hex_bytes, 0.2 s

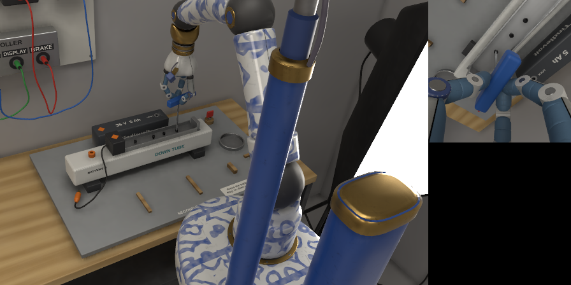R -18 753 1171, -2 100 1, -70 -2 71, 9, tips 0 -18 145, 5 8 142, -5 8 142. Base. Camera 1797, 7 61 79, 99 -11 0

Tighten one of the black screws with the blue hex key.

7E07FB80D7F87E1DA9BF0800800800800800800800800800800800800
